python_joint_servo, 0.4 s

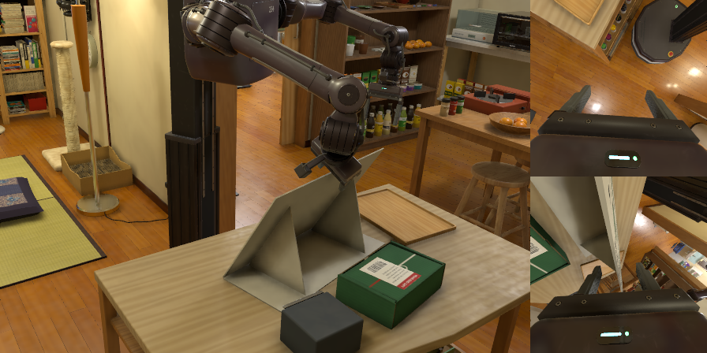R joints 103 52 -130 67 -73 64 -143, 482 -320 1012, -25 67 -70, -83 23 51, 63. L joints 70 82 -84 99 -74 10 13, 404 396 940, -2 -26 -97, -100 6 0, 100. Torso joints 800. Base. Camera 834 -1411 1494, -40 83 -40, 89 45 3
right.servo_j([1.806, 0.904, -2.262, 1.164, -1.273, 1.113, -2.504])
right.gripper.move(0.063)
left.servo_j([1.226, 1.428, -1.458, 1.720, -1.292, 0.175, 0.220])
left.gripper.move(0.100)
torso.move(0.800)
base.move(0.000, 0.000, 0.000)

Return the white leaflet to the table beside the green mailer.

right.servo_j([1.819, 0.939, -2.247, 1.186, -1.268, 1.102, -2.505])
right.gripper.move(0.070)
left.servo_j([1.226, 1.429, -1.457, 1.722, -1.292, 0.175, 0.221])
